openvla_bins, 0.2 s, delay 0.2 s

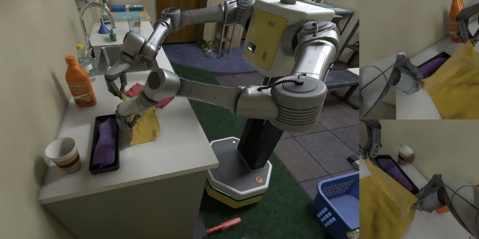R -271 -115 837, -2 78 62, -80 36 -48, 0, tips 17 43 135, 27 53 135, 8 55 137, -11 52 131. L -180 16 691, -11 63 77, 98 -7 19, 0, tips 18 -47 133, 26 -60 136, 6 -57 134, -11 -54 132. Base. Camera 1505, 3 -75 -66

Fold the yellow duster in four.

138 125 132 126 126 135 0 128 128 128 128 128 128 128 128 128 128 128 128 135 125 131 127 126 132 0 128 128 128 128 128 128 128 128 128 128 128 128 128 128 128
